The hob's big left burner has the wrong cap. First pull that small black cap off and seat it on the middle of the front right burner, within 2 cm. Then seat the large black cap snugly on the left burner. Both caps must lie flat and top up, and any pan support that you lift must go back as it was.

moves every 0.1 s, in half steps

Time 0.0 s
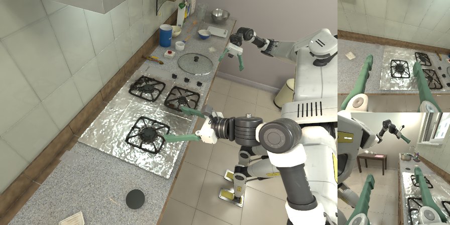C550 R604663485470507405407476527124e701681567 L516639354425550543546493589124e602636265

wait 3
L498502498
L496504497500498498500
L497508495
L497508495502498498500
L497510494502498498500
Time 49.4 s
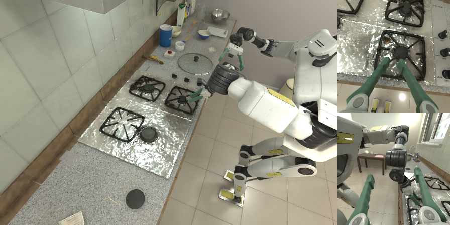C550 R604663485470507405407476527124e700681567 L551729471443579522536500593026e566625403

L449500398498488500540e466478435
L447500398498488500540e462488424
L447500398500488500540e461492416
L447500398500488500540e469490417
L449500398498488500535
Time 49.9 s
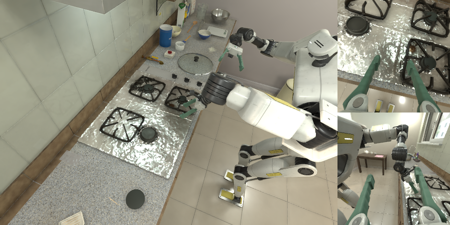C550 R604663485470507405407476527124e700682568 L538729443441579516525500597090e556621382

L449498400500488502500
L449500398500488502500e477510402
L448500396500488500500e482510393
L448500396500488500500e490500396
L449500398500490502500e497496401
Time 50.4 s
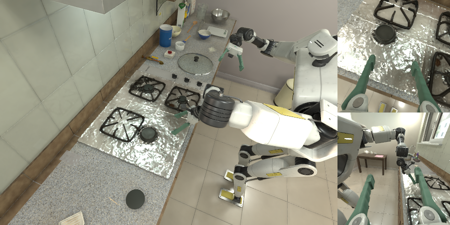C550 R604663485470507405407476527124e700681567 L523728416439579509515500599111e551621355

L451500401500490502500e502506395
L449500398498488500500e506526384
L447500398500488500500
L449502396500488500500e521526388
L449498398500488502500e526518397
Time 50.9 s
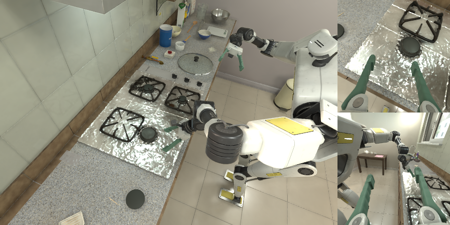C550 R604663485470507405407476527124e700681567 L511729391439579503506500600111e554626325

L449500398500488502500e531514405
L449500400500490502500e537520408
L449500398500490500500e540524411
L449500396500488500500
L449500396500488502500
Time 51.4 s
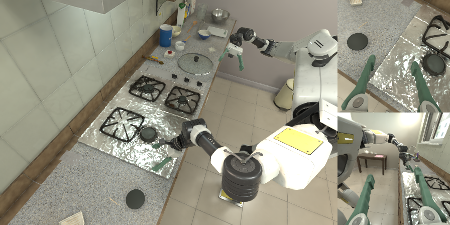C550 R604663485470507405407476527124e700682568 L496729360438579496494500600111e563631301

L449498400500488502500
L449498400500490502500
L449500400500490502500e530502460
L451504400500488502500
L455516413500490502500
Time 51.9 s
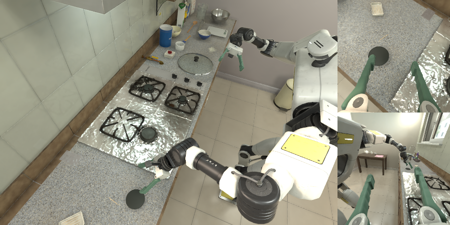C550 R604663485470507405407476527124e700682568 L482729333438578489484500599111e572633289

L464538424
L470550439
L478552455e502528498
L486542472
L494524485
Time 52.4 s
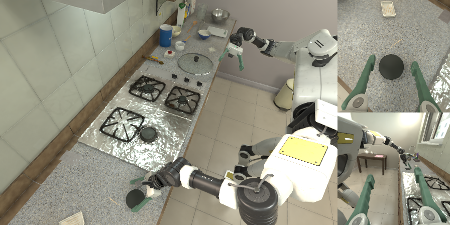C550 R604663485470507405407476527124e700681568 L475740318438578488481501598111e573639287

L499510494
L500502500502498500500
hold
L500500500500500500500
hold
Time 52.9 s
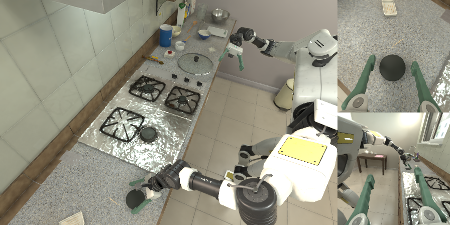C550 R604663485470507405407476527124e700681568 L474741317438578488481500598111e573640287

hold
L500504502
L499514504
L499522504
L500526502
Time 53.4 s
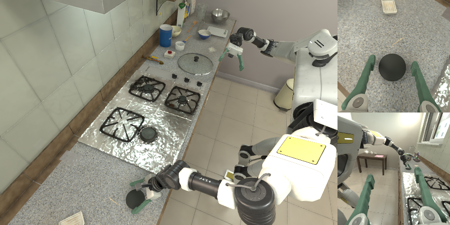C550 R604663485470507405407476527124e700681568 L475744318438578488481500598111e572641288

L500524502
L502520500
L500510500
L500506500
hold
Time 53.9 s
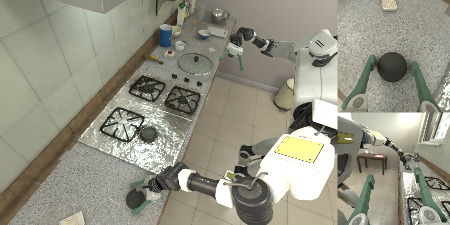C550 R604663485470507405407476527124e700681568 L474747318438578488481500598111e571642290

L500506500500500500490
L500506500500500500490
L500506500500500498490
L500508500500500498479
hold
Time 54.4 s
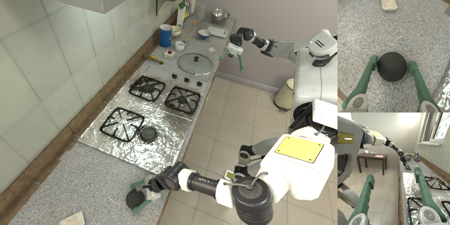C550 R604663485470507405407476527124e700681567 L475747318438578488481500598101e571642290

hold
hold
hold
hold
L498508498500500500493
L498508498500500500504
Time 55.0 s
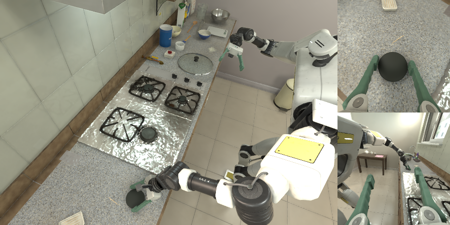C550 R604663485470507405407476527124e700681568 L475747318438578488481500598091e571642289

hold
hold
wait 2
L499494504
L500476512
L500446526
